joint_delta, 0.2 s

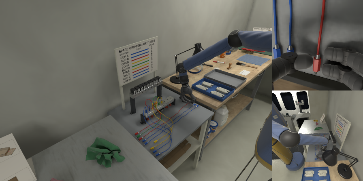R joints 81 40 -118 76 -70 4 130, 733 -442 8, -24 -10 -96, 97 -4 -24, 15, tips 0 -19 158, 15 19 159, -15 18 160. Torso joints 936. Base. Camera 176 684 941, 63 -55 -54, -69 -72 -7

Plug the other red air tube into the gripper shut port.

R505530511540524475513501t500500500i500501501m500500500 B500500500
